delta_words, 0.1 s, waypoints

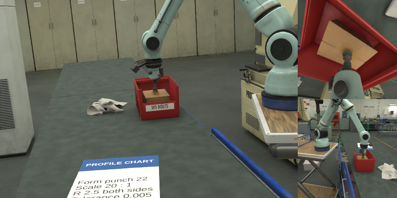R 2 325 1473, 0 100 0, -79 0 61, 40. Camera 406, -2 23 97, 100 7 0

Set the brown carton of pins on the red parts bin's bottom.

R up 72 tipaway 0
